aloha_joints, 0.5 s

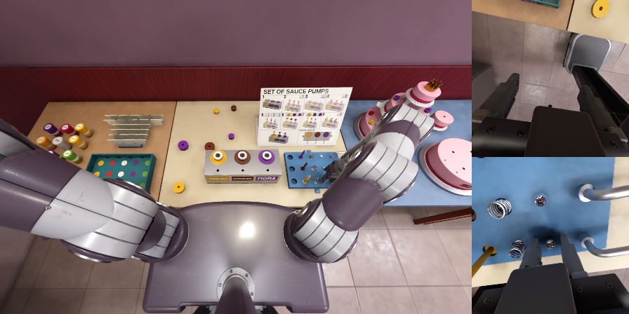R joints 43 54 31 86 1 10 -44, 332 -439 40, 0 1 -100, 1 -100 -1, 32. L joints 71 -6 24 129 0 33 -71, 140 414 318, 0 0 -100, 1 -100 0, 94. Torso joints 847. Base. Head 0 62. Camera 6 -1 883, 47 0 -88, 0 -100 0
[1.237, -0.113, 0.417, 2.258, 0.005, 0.583, -1.233, 1.00, 0.746, 0.937, 0.537, 1.494, 0.018, 0.181, -0.774, 0.34, 0.847, 0.000, 0.000, 0.000, 0.000, 1.081]

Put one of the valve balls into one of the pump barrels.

[1.236, -0.113, 0.417, 2.258, 0.005, 0.582, -1.232, 1.00, 0.747, 0.947, 0.539, 1.487, 0.017, 0.177, -0.774, 0.13, 0.847, 0.000, 0.000, 0.000, 0.001, 1.081]
